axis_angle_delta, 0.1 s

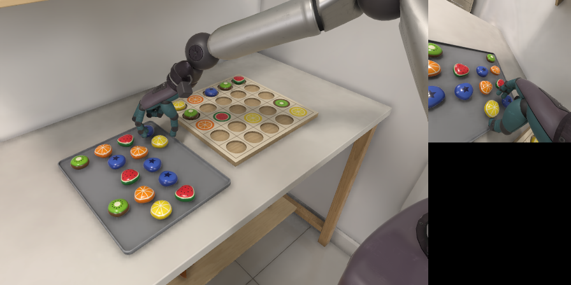R 651 215 797, 0 1 -100, 58 82 1, 56, tips 15 12 124, 24 83 126, 6 82 125, -10 40 66, -21 39 60. Camera 53 424 1256, 66 -41 -62, -53 -85 0

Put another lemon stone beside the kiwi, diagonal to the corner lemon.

position: 0.1 0.1 -1.0; gripper: 5.6; thumb: 0.0 0.0 0.0; index: 0.0 0.0 0.0; middle: 0.0 0.1 0.0; little: 0.0 0.0 0.0
